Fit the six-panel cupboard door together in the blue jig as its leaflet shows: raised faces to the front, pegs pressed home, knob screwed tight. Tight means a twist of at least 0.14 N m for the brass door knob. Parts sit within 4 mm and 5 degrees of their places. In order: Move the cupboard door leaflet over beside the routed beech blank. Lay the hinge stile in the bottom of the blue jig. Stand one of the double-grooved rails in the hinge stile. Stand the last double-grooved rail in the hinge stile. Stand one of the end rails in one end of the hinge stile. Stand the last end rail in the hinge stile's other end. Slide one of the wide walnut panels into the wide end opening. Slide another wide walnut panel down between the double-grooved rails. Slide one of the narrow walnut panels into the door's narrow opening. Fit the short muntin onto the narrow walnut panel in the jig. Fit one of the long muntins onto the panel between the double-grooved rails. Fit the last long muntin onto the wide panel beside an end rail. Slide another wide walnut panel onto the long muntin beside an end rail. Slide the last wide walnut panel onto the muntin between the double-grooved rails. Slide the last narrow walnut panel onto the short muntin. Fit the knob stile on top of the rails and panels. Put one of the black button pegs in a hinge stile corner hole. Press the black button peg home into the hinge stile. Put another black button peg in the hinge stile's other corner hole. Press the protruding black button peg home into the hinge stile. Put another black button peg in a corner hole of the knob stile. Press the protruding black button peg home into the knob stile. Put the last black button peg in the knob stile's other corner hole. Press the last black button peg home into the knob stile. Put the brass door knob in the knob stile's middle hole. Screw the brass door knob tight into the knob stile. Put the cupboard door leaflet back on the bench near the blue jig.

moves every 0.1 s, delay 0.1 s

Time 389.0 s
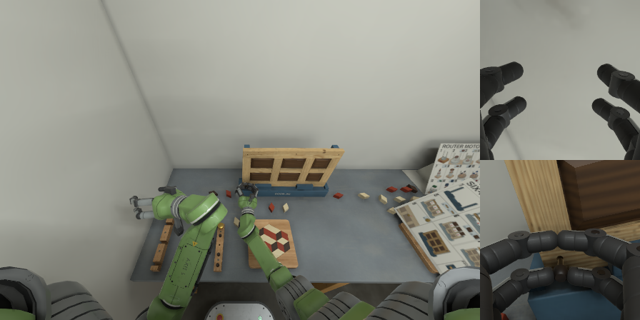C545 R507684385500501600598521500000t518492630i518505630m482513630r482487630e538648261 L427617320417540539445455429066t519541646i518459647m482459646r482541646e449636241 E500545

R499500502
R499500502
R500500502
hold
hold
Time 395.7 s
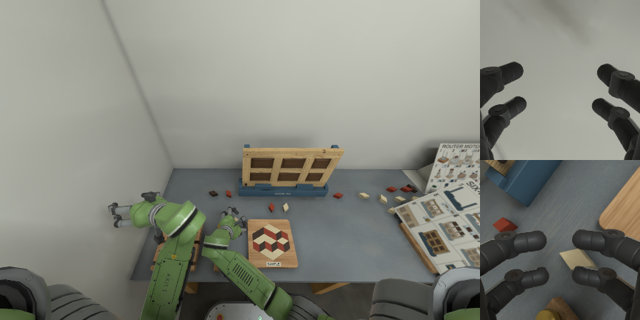C545 R494688337527568568560544433020t518482630i518518630m482518631r482482630e540645248 L415616314417540539445455429066t519541646i518459647m482459646r482541646e446635231 E500545

R487502451479517516500 L491500495
R488502451479517516500 L492500495
R487502450479517516500 L493499495
R487502450479517516500 L494499495
R488502451480517516500 L495499495
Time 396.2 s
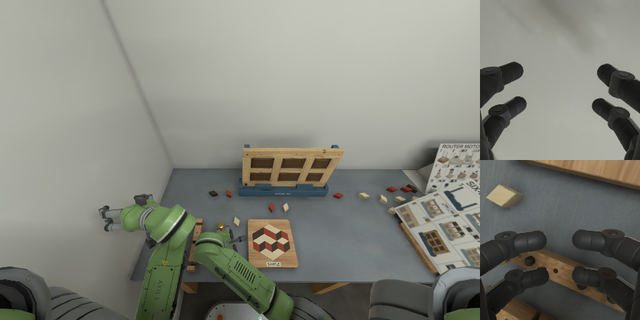C545 R487690309517593532527527407020t518482630i518518630m482518631r482482630e540641247 L410616312417540539445455429066t519541646i518459647m482459646r482541646e445635227 E500545

R489503452481516515500 L495500496
R491503458484513513500 L495500497
R493503466487510509500 L496499497
R496502481492506505500
hold
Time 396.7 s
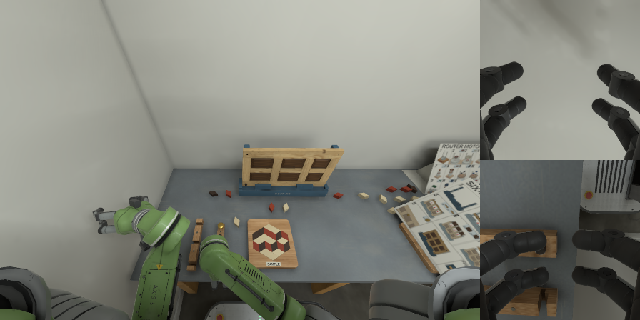C545 R481691287499600503502503400020t518482630i518518630m482518631r482482630e545638244 L407616311417540539445455429066t519541646i518459647m482459646r482541646e445635224 E500545

R500500500
hold
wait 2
R501500500
L501500500
R501500500
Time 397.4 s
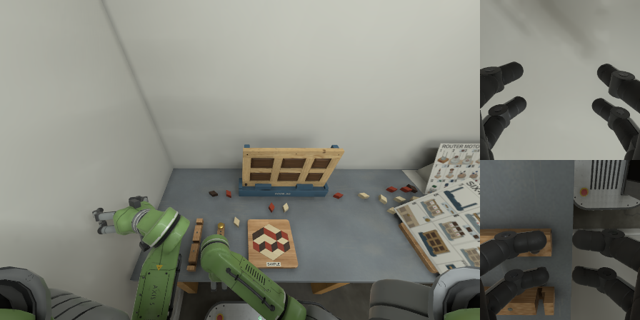C545 R481691286499600502501502400020t518482630i518518630m482518631r482482630e545638244 L407617311417540539445455429066t519541646i518459647m482459646r482541646e445635224 E500545

hold
R501500500
hold
B504501500
B515501500
B529502501
L500501506499500500500 B537503501
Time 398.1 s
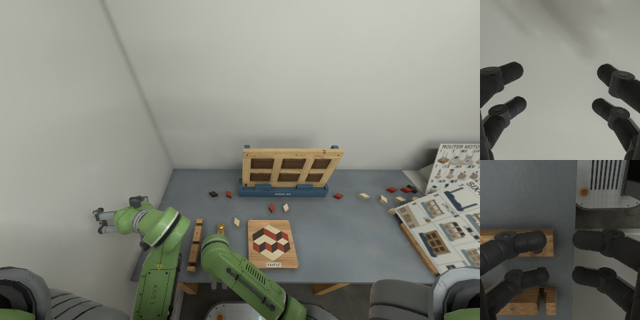C545 R481691288499600502501502400020t518482630i518518630m482518631r482482630e545638246 L407616311417540539445455429066t519541646i518459647m482459646r482541646e445635227 E500545

B537503501
B529502500
B516501500
hold
hold
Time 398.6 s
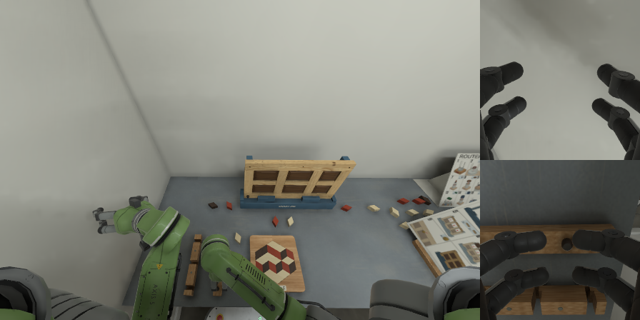C546 R481692284499600501501501400020t518482630i518518630m482518631r482482630e546638239 L407617309417541538445454430066t519541646i518459647m482459646r482541646e446634219 E500545

hold
hold
hold
L500503509
hold
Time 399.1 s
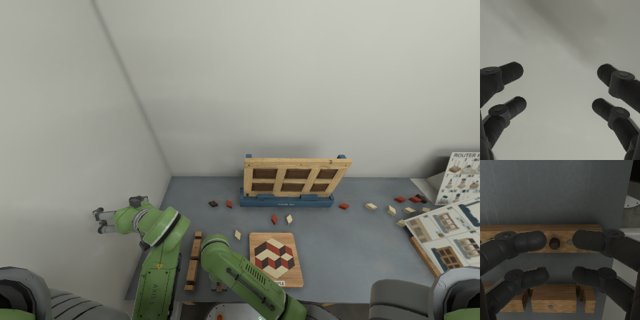C545 R481691287499600502501502400020t518482630i518518630m482518631r482482630e545638246 L407616311417540539445455429066t519541646i518459647m482459646r482541646e445635227 E500545

hold
hold
hold
R501510498
R502521499500501500500
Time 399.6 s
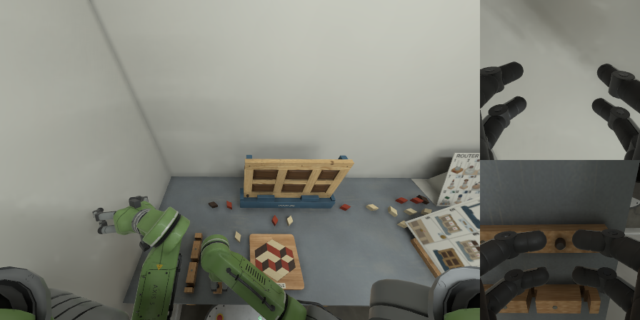C545 R481691287499600502501502400020t518482630i518518630m482518631r482482630e546638244 L407616311417540539445455429066t519541646i518459647m482459646r482541646e445635225 E500545

R502525499
R501523500
R500519500
R500514499
R501507498501500500500
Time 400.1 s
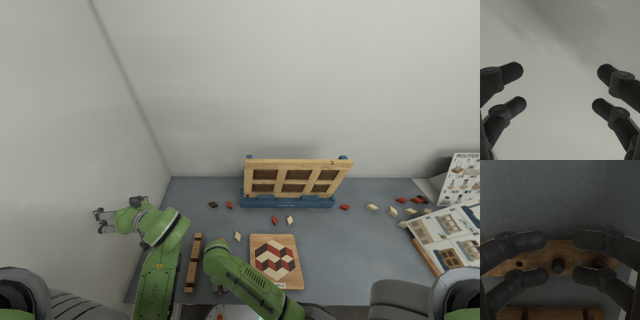C545 R481703286499600502500502400020t518482630i518518630m482518630r482482630e546641243 L407617311417540539445455430066t519541646i518459647m482459646r482541646e445635224 E500545

hold
Rm500502503
Rm500503504
R502503499
R502492499m500503505
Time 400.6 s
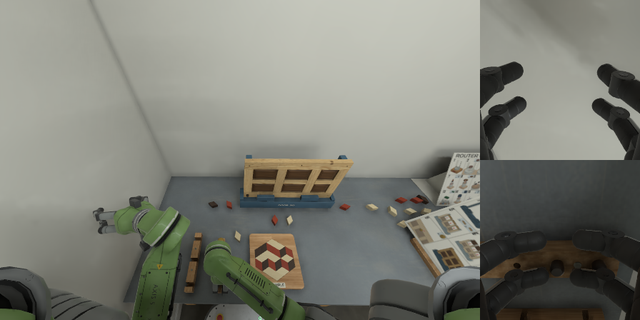C545 R481703286498600502500502400020t518482630i518518630m482516628r482482630e546641243 L407617311417540539445455430066t519541646i518459647m482459646r482541646e445635225 E500545

R502479498m500503504
R501469498501500500500m500501501
R501468499m500499498
R501480499
hold
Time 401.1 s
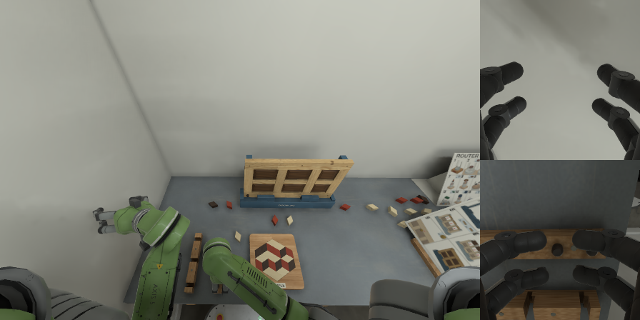C545 R481692286498600502500502400020t518482630i518518630m482519632r482482630e547638243 L407617311417540539445455430066t519541646i518459647m482459646r482541646e446635224 E500545

hold
hold
hold
R500499501500492500500
R500499503500483499500
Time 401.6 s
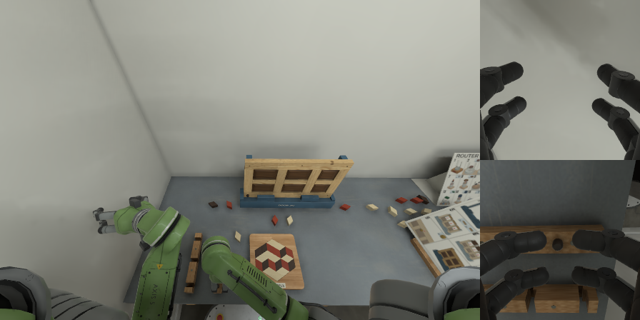C545 R481691286498600502500502400020t518482630i518518630m482518631r482482630e547638243 L407617311417540539445455430066t519541646i518459647m482459646r482541646e446635224 E500545

R500497505500476499500
R500496506500473499500
R499499506501474500500
R499503504501479500500
R500503501500488500500
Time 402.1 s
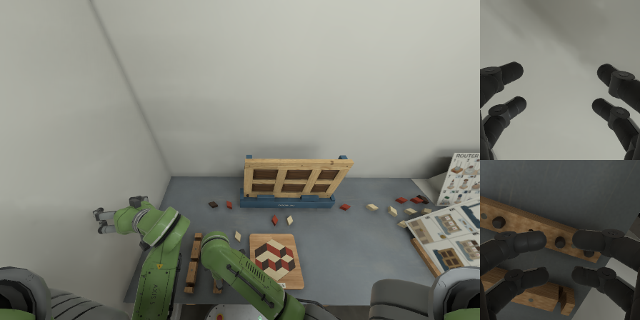C545 R481690288499600502540502408020t518482630i518518630m482518631r482482630e545639244 L407617311417540539445455430066t519541646i518459647m482459646r482541646e446635224 E500545

hold
R501501499
hold
R501502500
R501511500
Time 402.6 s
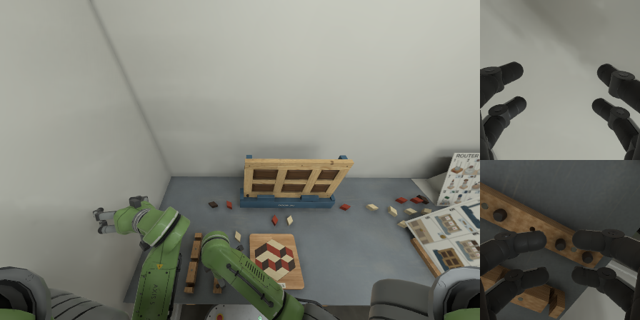C545 R481691289498600502550502413020t518482630i518518630m482518631r482482630e544639245 L407617311417540539445455430066t519541646i518459647m482459646r482541646e445635224 E500545

R501521500
R501525500
R500524500501500500500
R500520499
R500514499
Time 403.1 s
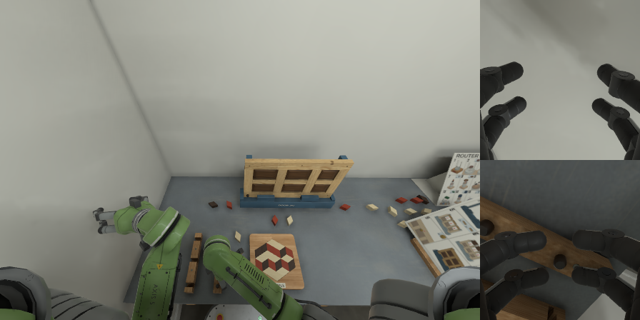C545 R481701289499600502549502413020t518482630i518518630m482518631r482482630e545642244 L407617311417540539445455430066t519541646i518459647m482459646r482541646e446635224 E500545

R501507499
hold
hold
Rt500505500i500495500m500496501r500505500
hold
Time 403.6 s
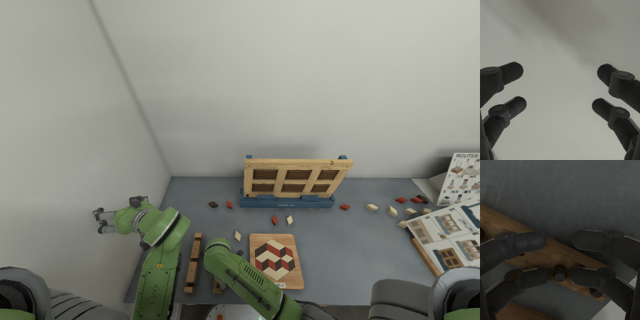C545 R481704289499600502549503413020t518482630i518518630m482517630r482482630e545643244 L407617311417540539445455430066t519541646i518459647m482459646r482541646e445635225 E500545

Ri500495500
Rt500503500i500495500m500496501r500505500
Rt500503500i500495500m500496501r500500501
Rt500503500i500495500m500501501r500499500
R501502500t500503500i500495500r500499500
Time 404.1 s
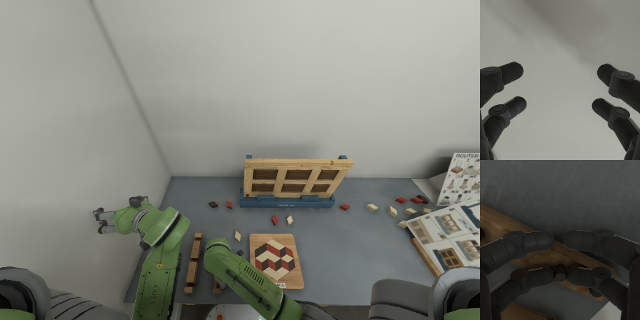C545 R481704289498600502549503413005t518489630i518510630m482513630r482486631e545643244 L407617311417540539445455430066t519541646i518459647m482459646r482541646e445635225 E500545

Rt500504500i500495500
Rt500504500i500496500
Rt500504500
Rt500499500i500499499
Rt500500499i500496498m500498500r500503499
hold
Rt500503498i500495497m500496499r500505498
Rt500502499i500497498m500497500r500503499
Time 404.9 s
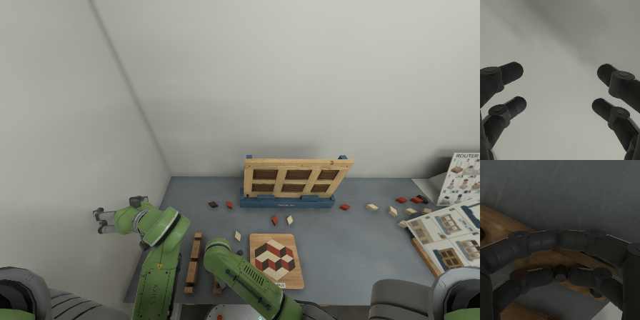C545 R481705289498600502549503413000t518492631i518505630m482514629r482487630e545643244 L407617311417540539445455430066t519541646i518459647m482459646r482541646e445635225 E500545

hold
Rm500498500
R501498500
R501494500
R501490499
R500488499
R500484499
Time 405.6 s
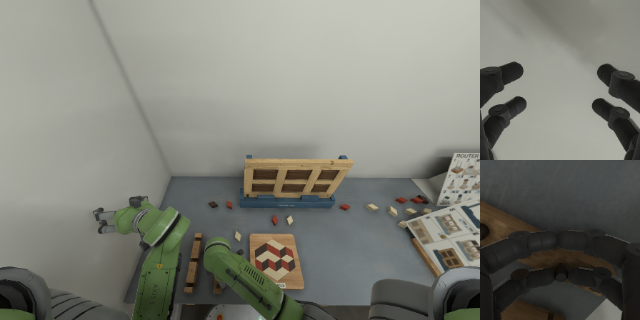C545 R481702289499600502549503413000t518492631i518505630m482514630r482487630e545642244 L407617311417540539445455430066t519541646i518459647m482459646r482541646e446635224 E500545

R501479500
R503479503495505502500
R506486509487514505500t500501499
R511492515482520508500
R515495519480523509500i500498499
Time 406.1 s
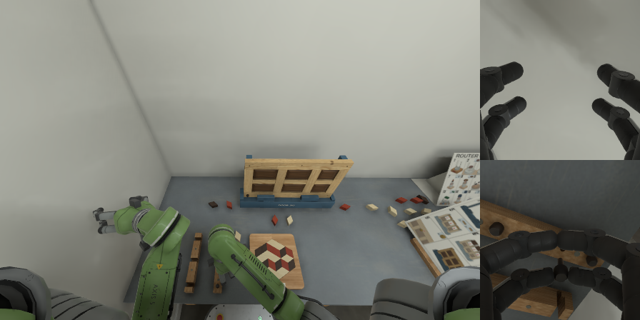C545 R482693291493599491538494408000t518492631i518505630m482514630r482487630e544639246 L407617311417540539445455430066t519541646i518459647m482459646r482541646e446635225 E500545

R518496522479523509500
R521496523479523508500
R523496523479523508500
R524496523479523509500
R525496523480523509500
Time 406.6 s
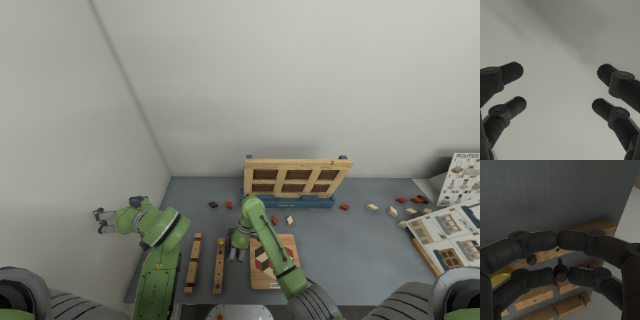C545 R492691302467587462501460408000t518492630i518505630m482514630r482487630e542635254 L407617311417540539445455430066t519541646i518459647m482459646r482541646e445635224 E500545

R526496522480523509500
R528496522480523509500
R529496521479523509500
R530496520480523509500
R531495520480523509500
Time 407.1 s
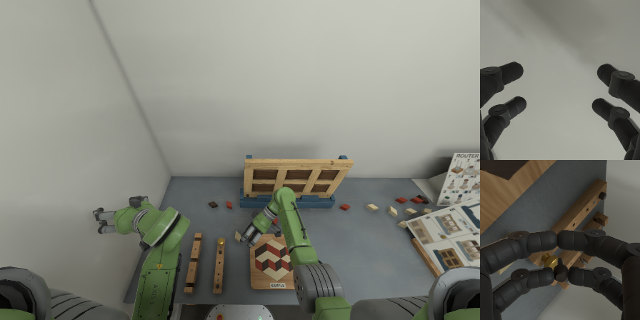C545 R505688314435561454476427436000t518492630i518505630m482514630r482487630e547631267 L407617311417540539445455430066t519541646i518459647m482459646r482541646e445635224 E500545

R531495519480522509500
R532494517480522509500e522495520
R533494516480523510500e524496516
R534494515480523510500e524499512
R535494515480523510500
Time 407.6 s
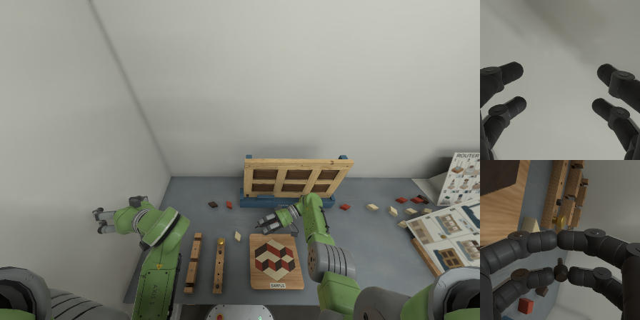C545 R522684325410532470474406480000t518492630i518505630m482514630r482487630e558627278 L407616311417540539445455430066t519541646i518459647m482459646r482541646e445634224 E500545

R535494514480523511500
R536494514481523511500
R536494513481523511500
R537494512481523511500
R538494511481523512500
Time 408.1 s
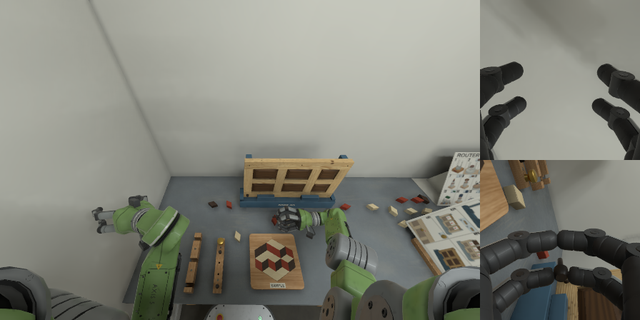C545 R541680334400507504495403524000t518492630i518505630m482514630r482487630e571625282 L407616311417540539445455430066t519541646i518459647m482459646r482541646e445634224 E500545

R539494511482523512500
R540495511482524513500
R540496511483524513500
R541497511483524513500
R542497511484525514500
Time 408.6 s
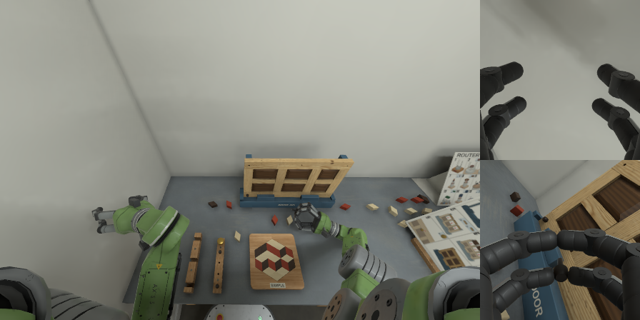C545 R563677342412493546532419549000t518492630i518505630m482514630r482487630e579628274 L407616311417540539445455430066t519541646i518459647m482459646r482541646e445634225 E500545

R543499512484525514500
R544500513485526514500
R544502515486526514500
R545504516487527515500
R545506518488527515500
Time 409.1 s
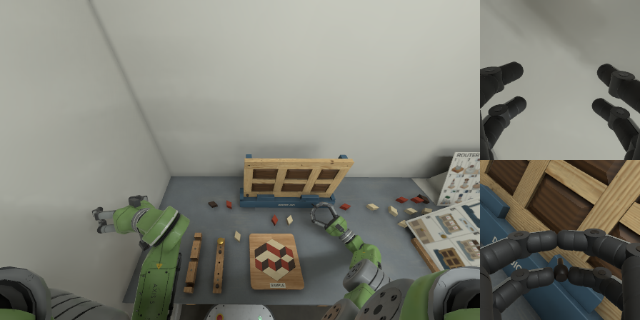C545 R588677351444491582573447544000t518492630i518505630m482514630r482487630e579628266 L407616311417540539445455430066t519541646i518459647m482459646r482541646e445634225 E500545

R543509520489528514500
R541510522491528514500
R533510521493527513500
R521508517495523511500
R511505511497517507500
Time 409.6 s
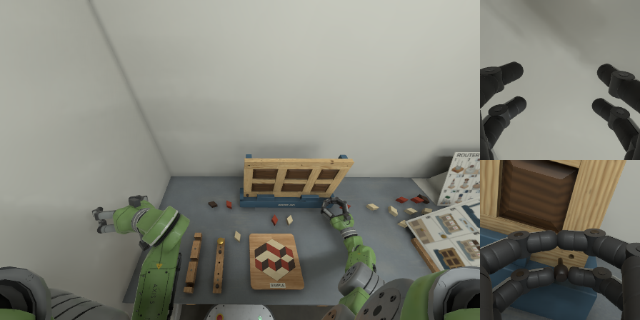C545 R610682362490498599596475509000t518492630i518505630m482514630r482487630e575629264 L407616311417540539445455430066t519541646i518459647m482459646r482541646e445634225 E500545

R503502505
hold
hold
hold
hold
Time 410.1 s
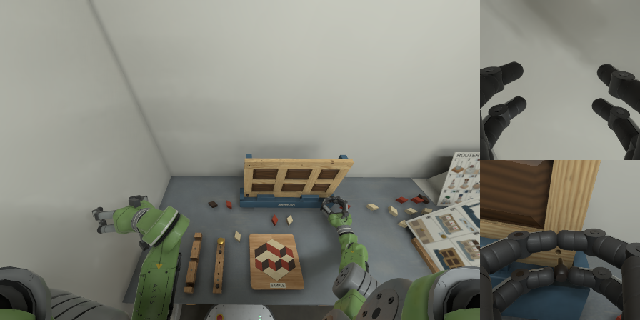C545 R612683364501499600598479499000t518492630i518505630m482514630r482487630e572630264 L407616311417540539445455430066t519541646i518459647m482459646r482541646e445634225 E500545

hold
R498498500
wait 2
R499499499
hold
Re501496502 Le499493496
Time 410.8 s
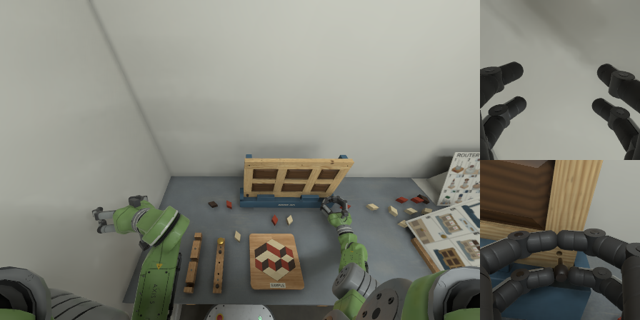C545 R612683364501499600598479499000t518492630i518505630m482514630r482487630e572630264 L407616311417540539445455430066t519541646i518459647m482459646r482541646e445634225 E500545

R499499502499501500500
R498499504e496499500
R498499505498501500500e494503498
R498498505498501500500e494503498 Le500500501
R499498503499501500500
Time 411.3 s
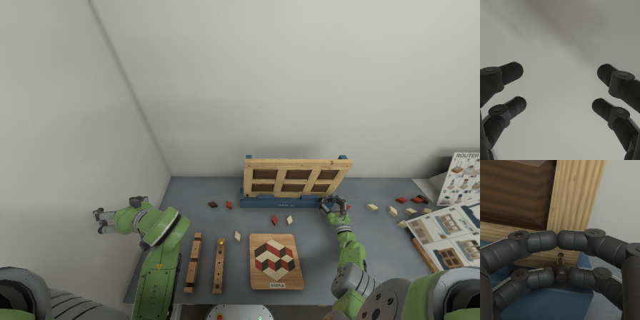C545 R612684366502501600598479499000t518492630i518505630m482514630r482487630e571630264 L407616311417540539445455430066t519541646i518459647m482459646r482541646e445634224 E500545

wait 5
R500499499t500501499
hold
hold
hold
R500500500
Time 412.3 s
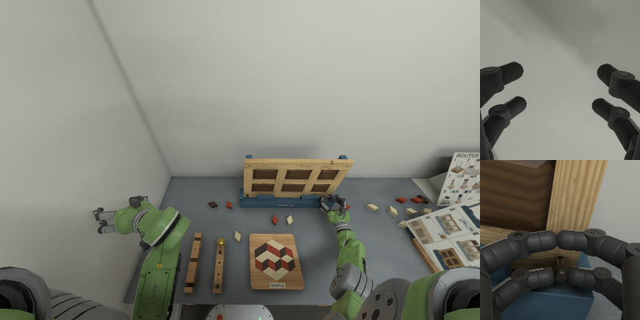C545 R612684367503502600598479498000t518492630i518505630m482514630r482487630e570630264 L407616311417540539445455430066t519541646i518459647m482459646r482541646e445634224 E500545

R500500502
R499500503
R499500502
hold
hold
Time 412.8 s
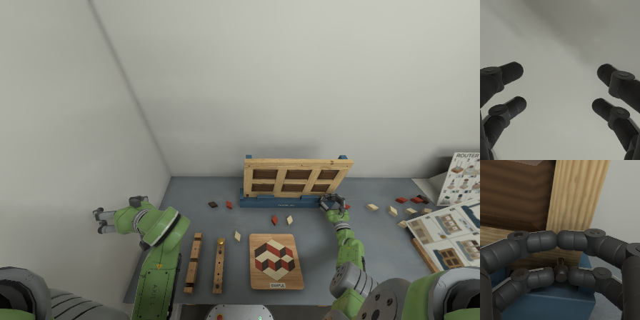C545 R612684368503502600598479498000t518492630i518505630m482514630r482487630e570630265 L407616311417540539445455430066t519541646i518459647m482459646r482541646e445634224 E500545

hold
R499499501
R499499502
hold
R500499500
hold
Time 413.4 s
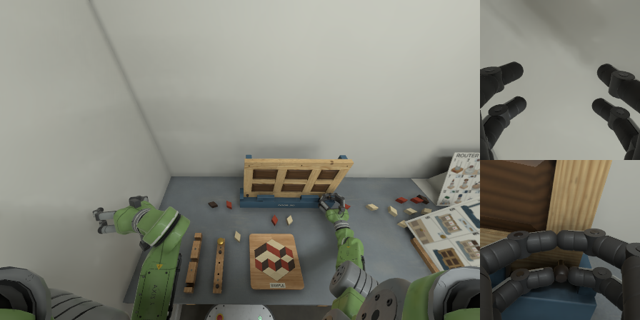C545 R612684369503502600598479498000t518492630i518505630m482514630r482487630e571630265 L407616311417540539445455430066t519541646i518459647m482459646r482541646e445634224 E500545

hold
Rt500502499r500502499
Rt500499499i500501499m500499499r500500499
Rt500494500i500508500m500502500r500497500
Rt500491502i500513501m500504501r500495501
Rt500492501i500512501m500504501
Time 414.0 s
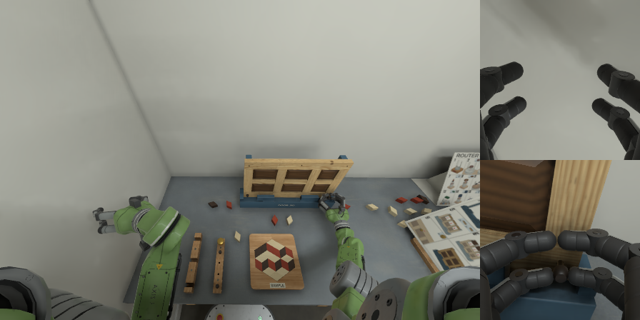C545 R612684369503502600598479498004t518488630i518508630m482515630r482486630e571630265 L407616311417540539445455430066t519541646i518459647m482459646r482541646e445634224 E500545

hold
hold
hold
R499499498
R499499492e495503493
R499499486e492506487
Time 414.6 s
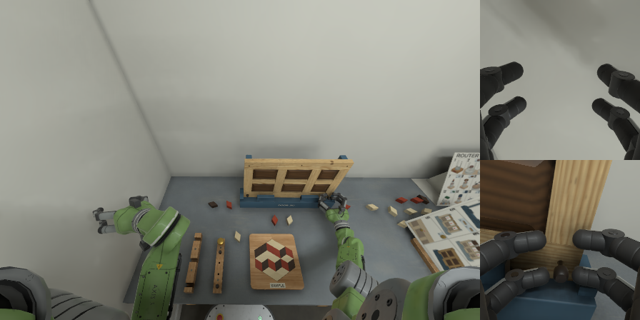C545 R612684369503502600598479498020t518482631i518518631m482518631r482482631e571630265 L407616311417540539445455430066t519541646i518459647m482459646r482541646e445634224 E500545

R499499489e493505490
hold
R500499499
hold
hold
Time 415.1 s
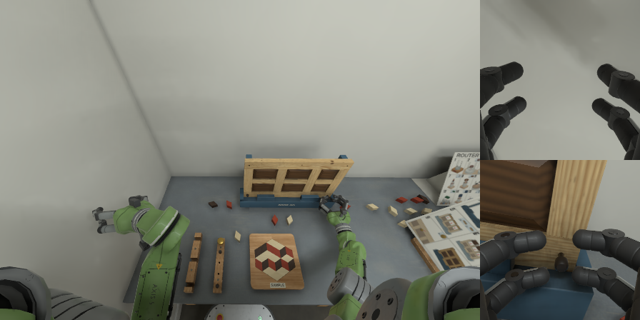C545 R612683365503502600598479498020t518482631i518518631m482518631r482482631e568632262 L407616311417540539445455430066t519541646i518459647m482459646r482541646e445634224 E500545

hold
Rt500506500i500495500m500495500r500505500
hold
Ri500495500m500495500r500505500
Rt500503500i500494500m500495500r500505500
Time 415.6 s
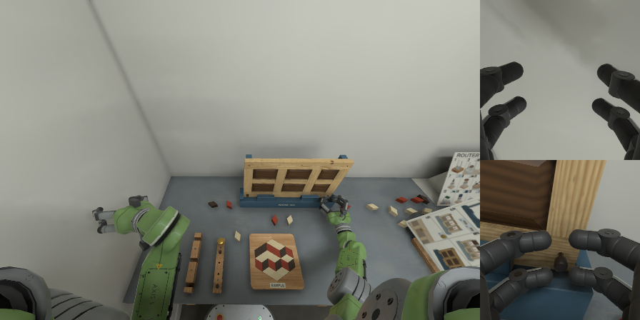C545 R612683365503502600598479498011t518487631i518514631m482514631r482486631e568632262 L407616311417540539445455430066t519541646i518459647m482459646r482541646e445634224 E500545

Rt500503500i500495500m500495500r500505500
Rt500503500i500495500m500495500r500505500
Rt500504500i500494500m500495500r500505500
Rt500504500i500495500m500495500r500505500
Rt500504500m500496500
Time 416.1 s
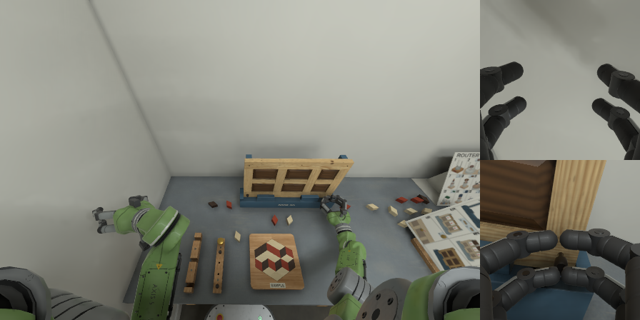C545 R612683365503502600598479498000t518492631i518507631m482508631r482493631e568632262 L407616311417540539445455430066t519541646i518459647m482459646r482541646e445634224 E500545

Rt500501499i500497498m500497498r500503498
R500499501t500502498i500495497m500495497r500505497
R501500505t500502498
R501500508e501504504 Le500499500
R500499509
R500498509
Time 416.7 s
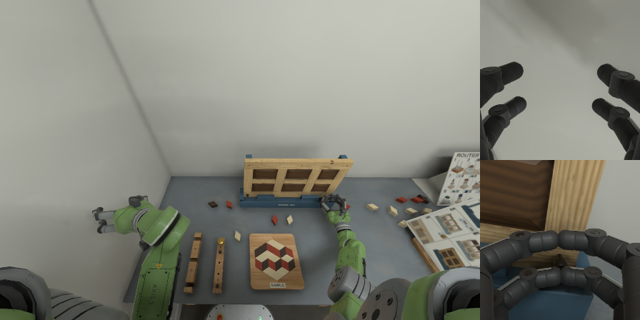C545 R612684367503502600598479498000t518493631i518505631m482506631r482494630e569632263 L407616311417540539445455430066t519541646i518459647m482459646r482541646e445633224 E500545

R500498509r500504499
R500499510m500497499r500504499
R500498511r500503499
R501498510t500502499
Rr500503500
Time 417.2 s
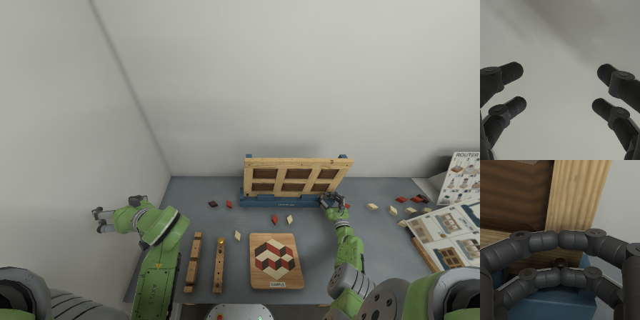C545 R612683371503502600598480498000t518493631i518505631m482506629r482494629e570633266 L407615311417540539445455429066t519541646i518459647m482459646r482541646e445633225 E500545

Rm500498500
Rt500501499i500497498
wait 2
R500498498t500500499i500499498m500500501r500501501
R499498490501499499500t500496500i500505500m500506502r500495502
R496499486499493497500t500490500i500512500m500511501r500489501
